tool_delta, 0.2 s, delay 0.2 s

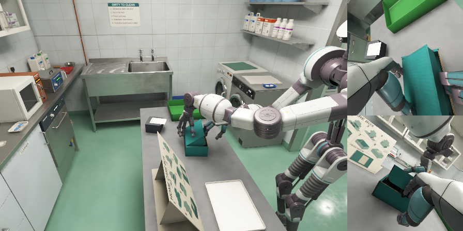R 258 761 1074, -38 92 0, -92 -38 0, 60, tips 21 17 153, 30 99 155, 6 95 154. L 94 747 1063, 7 86 -51, 47 -47 -74, 106, tips 21 5 153, 28 -123 154, 6 -121 154. Base. Camera 843, 0 50 87, 100 -1 0

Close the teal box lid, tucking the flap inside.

R500502503501500500505t500500501i500499500m500512502 L508501509511507491485t506498501i504505501m500500500 B500500500
